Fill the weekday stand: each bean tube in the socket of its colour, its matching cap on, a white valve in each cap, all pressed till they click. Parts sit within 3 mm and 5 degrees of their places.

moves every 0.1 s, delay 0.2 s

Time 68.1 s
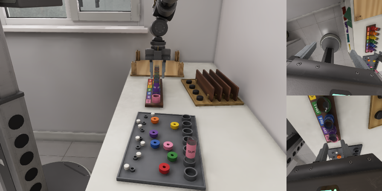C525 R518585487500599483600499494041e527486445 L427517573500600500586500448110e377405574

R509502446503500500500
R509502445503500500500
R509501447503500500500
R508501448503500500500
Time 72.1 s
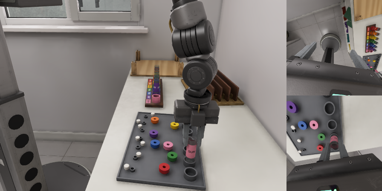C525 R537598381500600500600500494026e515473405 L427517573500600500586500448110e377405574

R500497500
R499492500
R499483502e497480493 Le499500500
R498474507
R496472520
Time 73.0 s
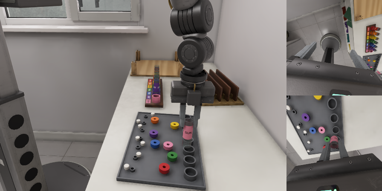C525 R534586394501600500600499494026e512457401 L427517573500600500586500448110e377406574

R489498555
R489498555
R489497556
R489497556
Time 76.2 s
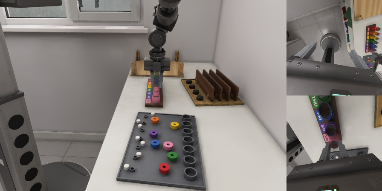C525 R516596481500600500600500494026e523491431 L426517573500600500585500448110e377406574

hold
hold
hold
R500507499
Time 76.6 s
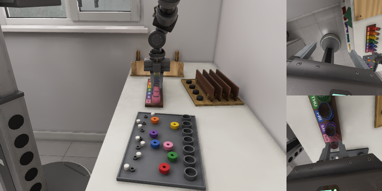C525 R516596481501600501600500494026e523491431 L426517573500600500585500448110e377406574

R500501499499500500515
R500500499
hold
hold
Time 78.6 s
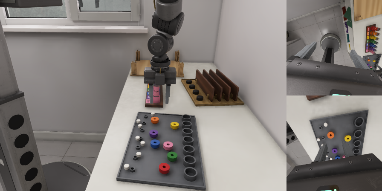C525 R517594430500600500600499494046e516466406 L427517573500600500586500448110e377406574

R500511447
R500511446
R499511446
R499511446
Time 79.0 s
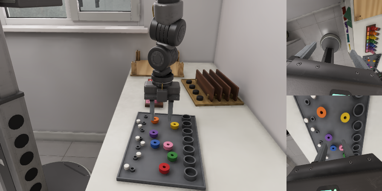C525 R517599408500600500600500494046e515466405 L427517573500600500586500448110e377406574

R500512446
R500512447
R500512450
R499513460
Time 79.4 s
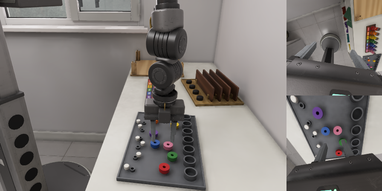C525 R517604385500600500600500494046e514474405 L427517573500600500586500448110e377406574

R499514472
R500511486e497521503
R500507495e499513503
R501503500
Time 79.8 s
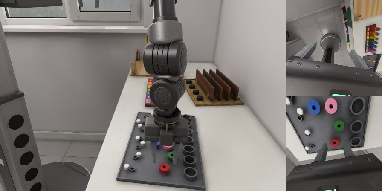C525 R517609372500600500600500493046e512485404 L427517573500600500586500448110e377406574

R499501499
hold
hold
R500503500
R501506501
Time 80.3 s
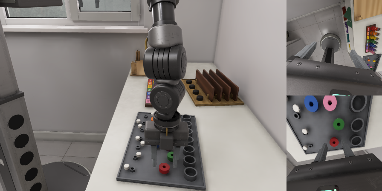C525 R517610372500600500600500494046e512486405 L427517573500600500586500448110e377406574

R500509501
R500508500
R500506500
R500503500
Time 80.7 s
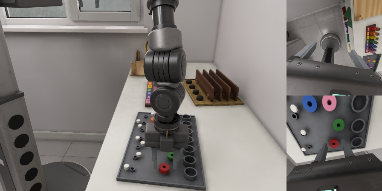C525 R517613373500600500600500493046e511489405 L427517573500600500586500448110e377406574

hold
hold
R500499500500500500460
R500499500500500500460
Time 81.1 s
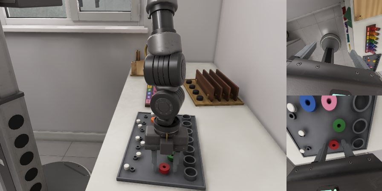C525 R517614372500600500600500494046e511490405 L427517573500600500586500448110e377406574

R500500500500500500460
R500500500500500500471
R499499500
R499495500
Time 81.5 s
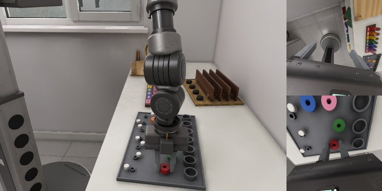C525 R517614372500600500600500494029e511490405 L427517573500600500586500448110e377406574

R500488502
R501479512
R501473525
R501476540
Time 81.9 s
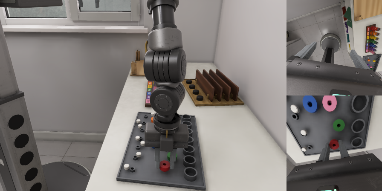C525 R517609374501600500600499493029e513484405 L427517573500600500586500448110e377406574

R500482551
R501486555
R502487555
R501488555
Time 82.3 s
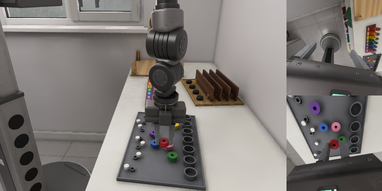C525 R518601393501600500600499493029e515469404 L427517573500600500586500448110e377406574

R501488555
R502488555
R502488556
R501488554
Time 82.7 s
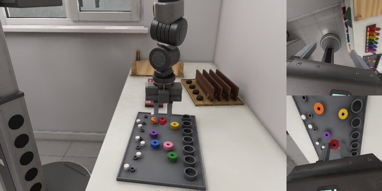C525 R518595417501600500600499494029e515464404 L427517573500600500586500448110e377406574

R501487555
R501488555
R502488555
R501488555
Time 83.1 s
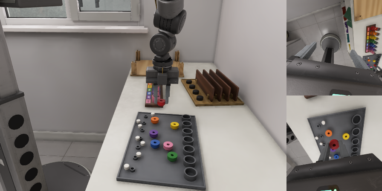C525 R519590439500600500600500494029e516467407 L427517573500600500586500448110e377406574

R501488555
R501490555
R502491556
R502494556e512524538
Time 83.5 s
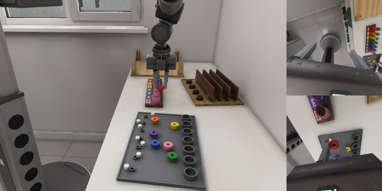C525 R519585463500600500600500493029e520476415 L427517573500600500586500448110e377406574

R501497556e511524543
R501499556
R501500556
R501499557
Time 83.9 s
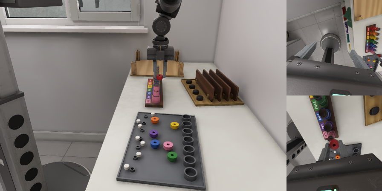C525 R520584486500600500600500493029e524486432 L427517573500600500586500448110e377406574

R501499556500500500500e503513551
R500499556e503503555
R501499556e501497556
R502499557e498495557
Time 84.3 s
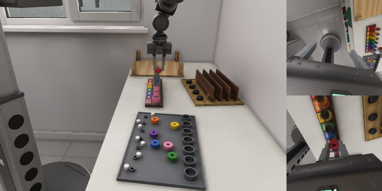C525 R520583509500600500600500493029e526492454 L427517573500600500586500448110e377406574

R502499556e494497556
R501499556e490499553
R501500553
R501503543
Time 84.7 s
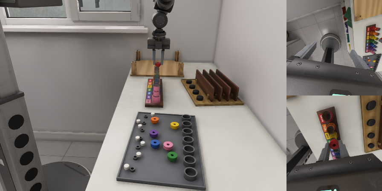C525 R520583533500600500600500493029e523491478 L427517573500600500586500448110e377406574

R500506531
R500507517
R500506507
R500504500
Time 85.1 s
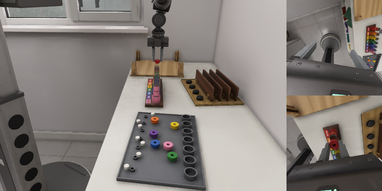C525 R521585547500600500600500493029e518492492 L427517573500600500586500448110e377406574

hold
hold
hold
R500502500
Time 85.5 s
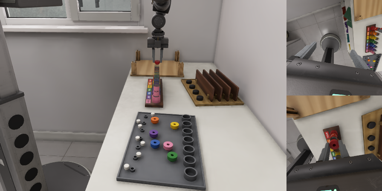C525 R521586547500600500600500494029e517493493 L427517573500600500585500448110e377406574

R499504500
R499505500
R500506500
R500507500
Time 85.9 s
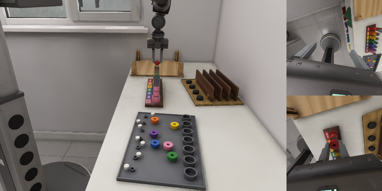C525 R520588548500600500600500493029e517494493 L427517573500600500586500448110e377406574

R499507500
R500508500
R500508499
R500511499
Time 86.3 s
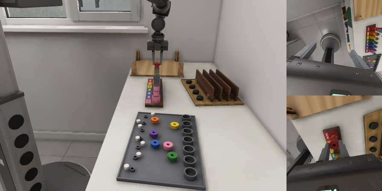C525 R521590548500600500600500493029e516495493 L427517573500600500586500448110e377406574

R500514499
R501516499
R501518499
R501519498
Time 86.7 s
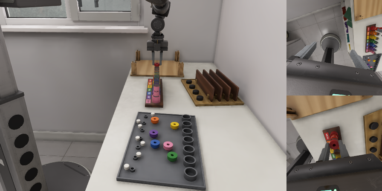C525 R520590548500600501600500494029e516496494 L426517573500600500586500448110e377406574

R501518498
R501519498
hold
hold
